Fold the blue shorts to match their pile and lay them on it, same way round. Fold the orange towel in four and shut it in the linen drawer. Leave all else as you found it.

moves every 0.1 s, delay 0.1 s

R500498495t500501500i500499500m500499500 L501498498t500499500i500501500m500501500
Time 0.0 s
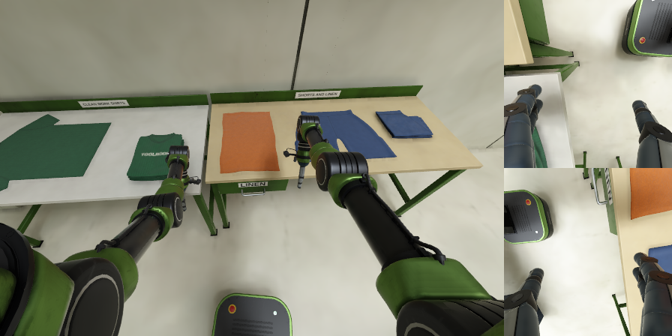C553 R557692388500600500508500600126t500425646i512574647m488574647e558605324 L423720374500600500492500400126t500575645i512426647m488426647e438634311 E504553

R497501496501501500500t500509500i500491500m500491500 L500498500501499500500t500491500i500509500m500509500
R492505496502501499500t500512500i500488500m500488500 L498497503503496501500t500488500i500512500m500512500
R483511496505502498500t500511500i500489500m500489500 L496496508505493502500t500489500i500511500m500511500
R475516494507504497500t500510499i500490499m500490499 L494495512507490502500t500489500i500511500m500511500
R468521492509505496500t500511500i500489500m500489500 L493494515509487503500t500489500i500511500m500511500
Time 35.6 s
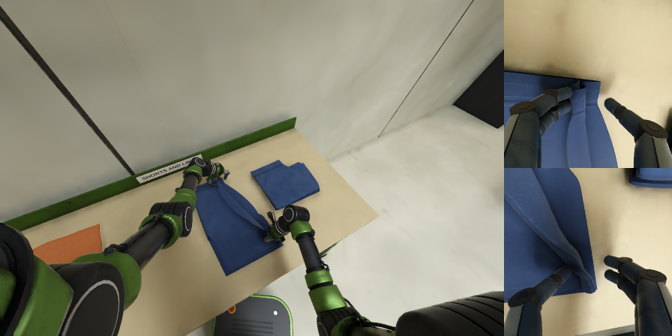C553 R531732328505599516588488546047t500468645i512531646m488531647e558660243 L459731404503598521588487546047t500533645i512469646m488469647e445639307 E504553

R515499508 L517498505507499500500
R515499508 L517498505507499501500
R515500508 L516499504507499501500
R515500509 L516498504506499500500
R515499509 L516498504506499500500
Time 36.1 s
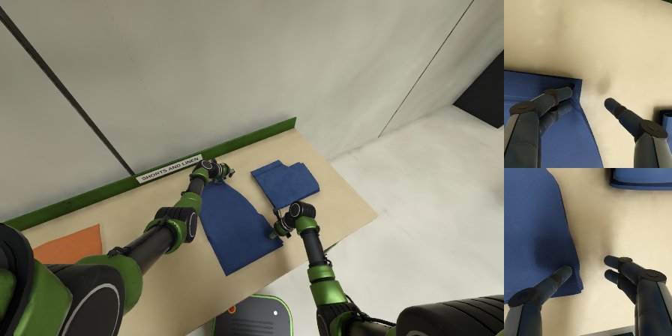C553 R537732332505599516588488546047t500467645i512531646m488531647e557660246 L466731407502595530587483546047t500533645i512469646m488469647e448641304 E504553

R515499508 L517498505507499500500
R514499507 L516498505507499500500
R509500505 L511498503
hold
R501499500
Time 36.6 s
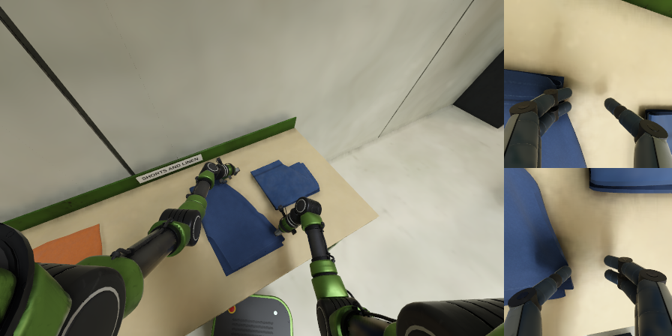C553 R542732335505599516588488546047t500467645i512531646m488531647e557659249 L471730409502593537587480545047t500533645i512469646m488469647e451642303 E504553

hold
R500499499
hold
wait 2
R500495499e500495501 L500494499e500493502
R500487499e500487501 L500486499e500485502
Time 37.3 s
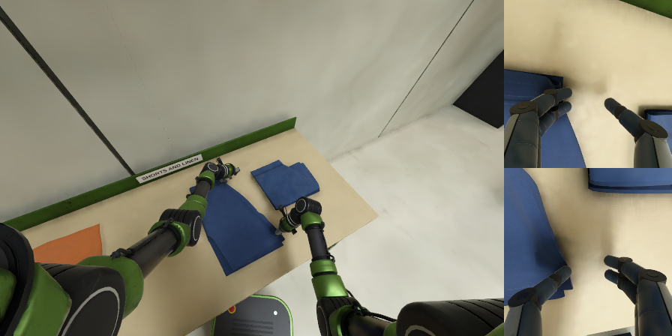C553 R542732335505599516588488546047t500467645i512531646m488531647e558659249 L471730409502593537587480545047t500533645i512469646m488469647e451642303 E504553

R500477499e500479501 L500476499e500479501
R500470499e500475501 L500470498e500477498
R500469499e500474501 L500469498e500476498
R500472499e500474501 L500471498e500475500
R500475499e500474502 L500474498e500473502
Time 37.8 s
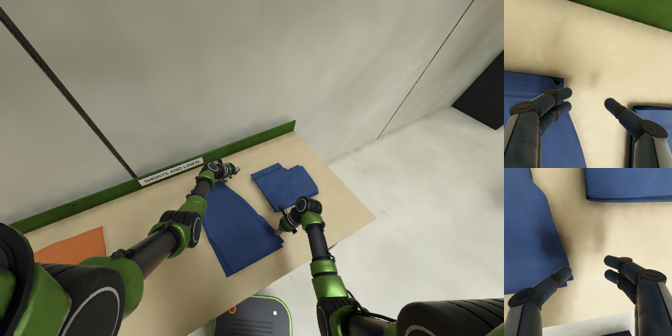C553 R542730335505599516588488546047t500467645i512531646m488531647e558658249 L471729409502593537587480545047t500533645i512469646m488469647e451642302 E504553

R500480499e500474503 L500479499e501470506
R500487499e500481503 L500486499e501476507
hold
hold
hold
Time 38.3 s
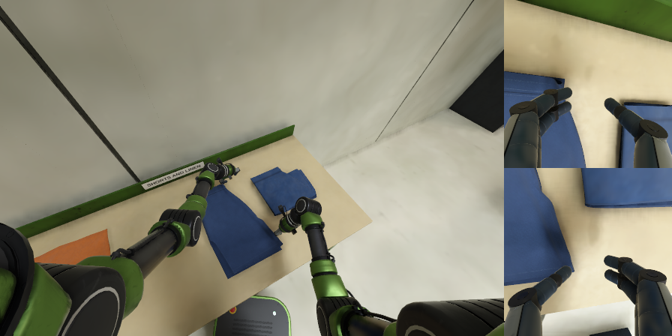C553 R542732335505599516588488546047t500467645i512531646m488531647e558659249 L471730409502593537587480545047t500533645i512469646m488469647e451642303 E504553

R498499501500503501500t500497500i500504500m500504500 L498498493500503501500t500503500i500496500m500496500
R495499503500506501500t500488500i500512500m500512500 L495499486499506501500t500512500i500488500m500488500
R491499506500510501500t500485500i500515500m500515500 L491500477498510501500t500514500i500485500m500485500
R487499507499513501500t500488500 L489500470498514501500
R484500509499515502500t500494500i500506500m500506500 L487500465497517502500t500506500
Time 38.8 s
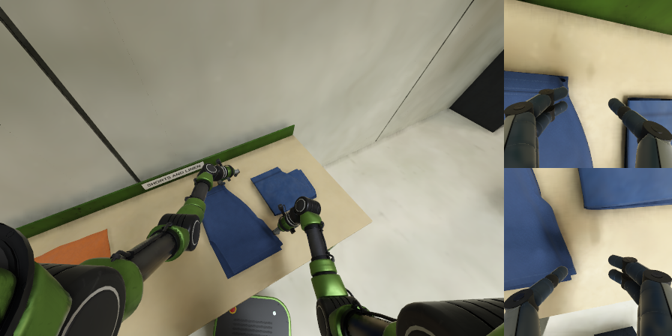C553 R539732337505599515592489537072t500455646i512544647m488544647e557659250 L469730402505593535591482536072t500545646i512456646m488456647e449646297 E504553

R482500510499517502500 L486501461497519502500
R482500511499519502500 L486501460497521502500
R482501511498519502500 L486502460496521502500
R482501511498519503500 L488502461496521503500
R482501511499519503500 L488503462496521503500
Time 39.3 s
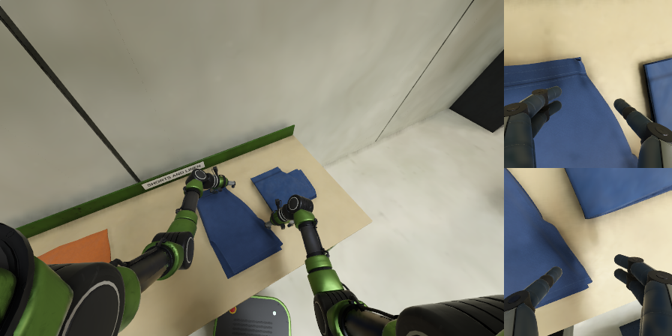C553 R533732341506599511599492513076t500453646i512546647m488546647e556659254 L464731387511595530598486511076t500547646i512454646m488454647e445651287 E504553

R482502510499519503500 L490503463496521502500
R482502510499519502500 L490504463496521502500
R482502510499519502500 L492503465496521502500
R482502510499519502500 L492504465496520503500
R482502510499520503500 L494504466497520503500
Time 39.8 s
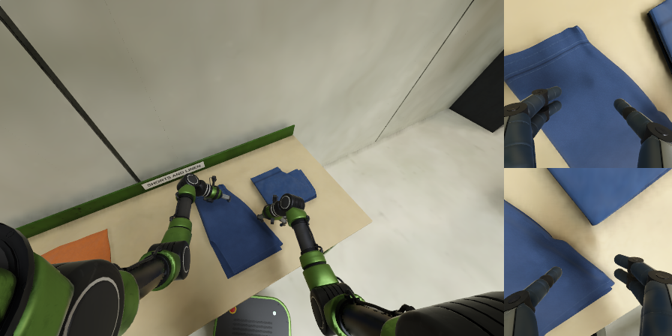C553 R524734346505600507599496485076t500453646i512546647m488546647e555658257 L460733371515597520597489480076t500547646i512454646m488454647e444654282 E504553

R482503509498520503500 L495505466497521504500
R482504510498520503500 L496505466498521504500
R481505510498520503500 L496506467498521504500
R481506510499520503500 L497507467498520504500
R481507509498520503500 L497508468498520505500
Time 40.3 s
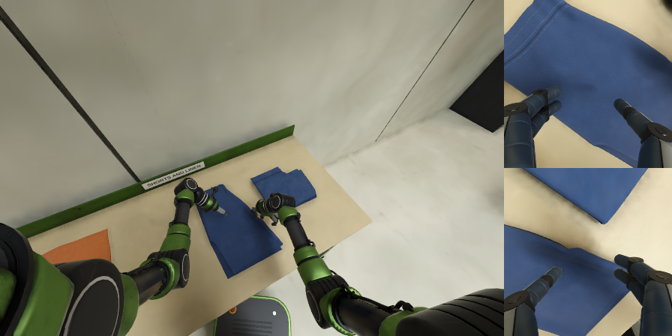C553 R516736351503600502590498456076t500453646i512546647m488546647e552657262 L457736357515598513587493451076t500547646i512454646m488454647e444655276 E504553

R481508509498519503500 L498508468499521505500
R481509509498519503500 L498509469499521505500
R481510509499520503500 L499510470499521505500
R482510508499520502500 L499510472499520505500
R483510507498519502500 L501509474499519504500
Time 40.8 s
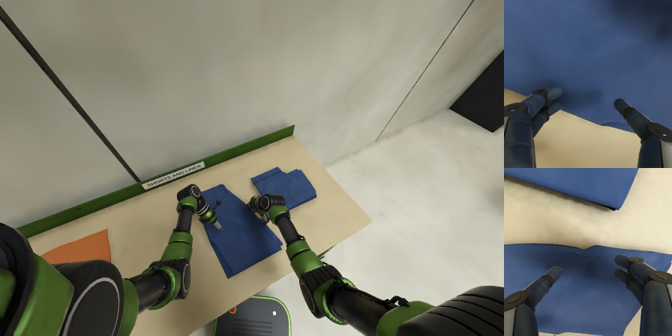C553 R508740355499600499572500431076t500453646i512546647m488546647e548655267 L456740344510599507568498427076t500547646i512454646m488454647e446657270 E504553

R484509506498517502500 L502509477499517504500
R487508505499513502500 L502508481499514503500
R491506504500510502500 L501506486499511502500
R495503502500506501500 L501502491
L501501495500503501500
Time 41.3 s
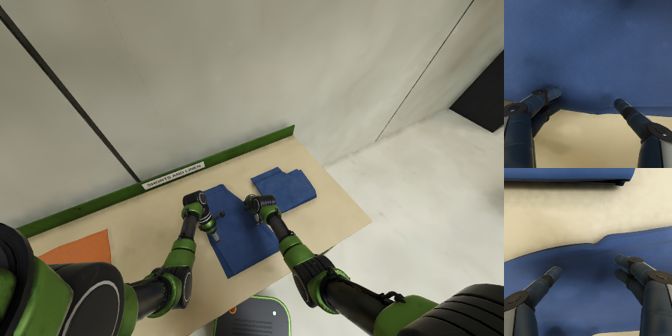C553 R502744358495600497556500417076t500453646i512546647m488546647e545653272 L456744335507600504550500413076t500547646i512454646m488454647e447658267 E504553

hold
hold
hold
R500504499 L500504499
R501509499 L500509499
